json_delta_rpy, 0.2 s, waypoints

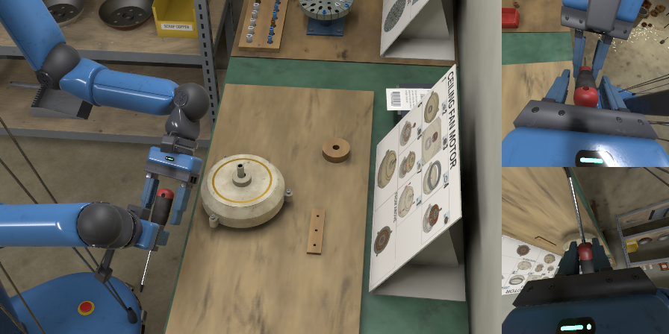R 423 -171 186, 23 54 -81, -93 36 -3, 26. L 434 -140 211, -26 -74 -62, -93 36 -3, 56. Base. Camera 717 -1154 1436, -7 68 -73, 100 4 -6

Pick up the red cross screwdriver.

{"right": {"position": {"x": 0.1, "y": 0.3, "z": 0.2}, "grip": 0.00}, "left": {"position": {"x": -2.2, "y": -6.0, "z": -5.3}, "grip": 0.17}, "base": {"forward": 0.0, "left": -0.1, "turn_left": 0.0}}
